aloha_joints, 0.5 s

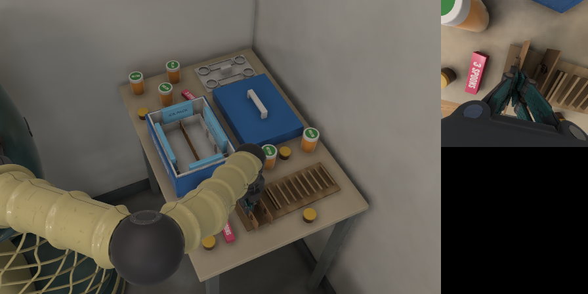R joints 131 56 24 110 -77 -56 -48, 668 -435 48, 1 -1 -100, 100 -9 1, 2. Torso joints 596. Base. Camera 278 -939 1161, 31 52 -79, 86 -51 0
[2.293, 0.974, 0.423, 1.911, -1.349, -0.982, -0.839, 0.02, 0.596, 0.000, 0.000, 0.000]

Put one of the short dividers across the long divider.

[2.382, 0.994, 0.438, 1.924, -1.294, -1.072, -0.849, 0.00, 0.596, 0.000, 0.000, 0.000]
